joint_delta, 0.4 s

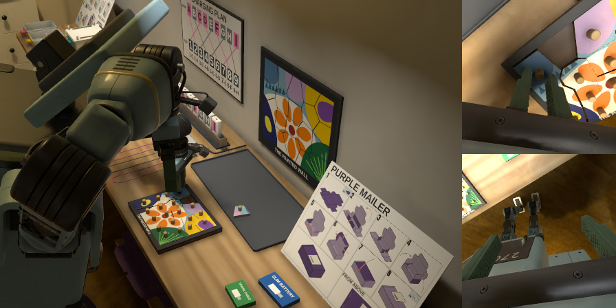R joints 3 136 59 123 147 -91 63, 256 -201 1294, 0 0 -100, 0 -100 0, 110. L joints 69 72 -80 124 66 -76 20, 336 338 855, 0 0 -100, -56 -83 0, 21. Torso joints 483. Base. Camera 188 -1056 1873, 19 82 -54, 97 -22 0

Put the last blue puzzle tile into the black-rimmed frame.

R497500498501498502499500 L556361507387528440506500 T501 B500500500
